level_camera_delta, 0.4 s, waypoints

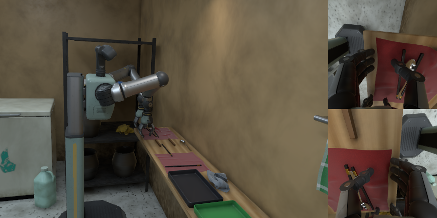R -91 664 1977, 0 100 0, -95 0 -31, 38, tips 0 -29 145, 23 27 146, 0 26 146, -23 26 146. L -143 665 2152, 0 100 0, 95 0 30, 38, tips 0 29 145, 23 -26 146, 0 -26 146, -23 -26 147. Base. Camera 691, 1 23 97, 100 -6 0

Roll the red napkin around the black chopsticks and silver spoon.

R500500500500500500498t500501500i500499501m500500500r500500500 L500500499500500500499t500499500i500499500m500499500r500500500
